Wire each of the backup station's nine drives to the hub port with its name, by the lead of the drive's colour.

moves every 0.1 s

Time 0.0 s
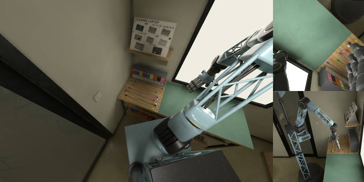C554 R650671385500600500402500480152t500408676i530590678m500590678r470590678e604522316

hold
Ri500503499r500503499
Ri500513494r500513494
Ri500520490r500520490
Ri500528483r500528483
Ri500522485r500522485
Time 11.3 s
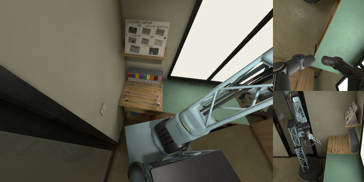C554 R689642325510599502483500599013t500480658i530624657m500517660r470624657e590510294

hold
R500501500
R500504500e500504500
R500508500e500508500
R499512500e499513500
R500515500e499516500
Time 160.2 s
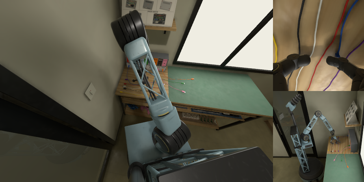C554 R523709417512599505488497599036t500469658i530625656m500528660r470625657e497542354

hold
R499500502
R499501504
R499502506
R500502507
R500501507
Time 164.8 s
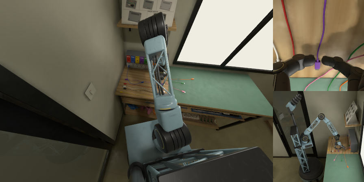C554 R573708429513599501516497599013t500481658i530624657m500517660r470624657e522547371

hold
hold
R501502500
R502504500
R503505500500501499500
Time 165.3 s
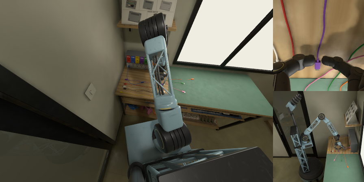C554 R574709429513599501516497599013t500481658i530625657m500517660r470625657e523548371

R503505500
R503505499
R504505499
R503504499
R502503500
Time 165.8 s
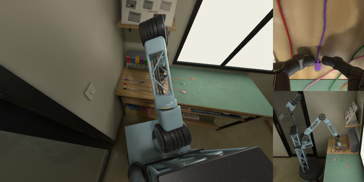C554 R575711429514599501517497598013t500481658i530625657m500517660r470625657e523549373

R502502500
R503502500
R503502499
R503503499
R503503500
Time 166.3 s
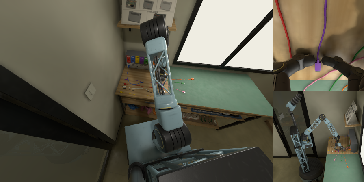C554 R577713428514599501517497598013t500481658i530625657m500517660r470625657e524550374

R503502500
R499499500
hold
hold
R501500500
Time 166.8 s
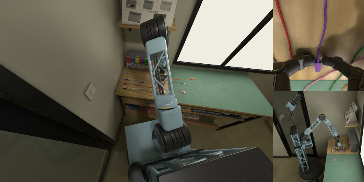C554 R576713428514599501517497598013t500481658i530625657m500517660r470625657e524550374

hold
hold
R500501500
R500502500
R500503500
R500500500t500499500
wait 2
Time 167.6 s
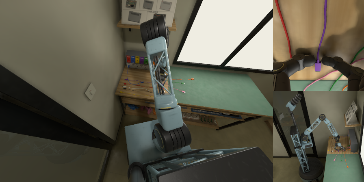C554 R577713428514599501517497598013t500481657i530625657m500517660r470625657e525550374

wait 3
Rt500502500m500497500
Rt500505500m500495500
hold
Rt500504500m500495500
Rt500504500m500495500
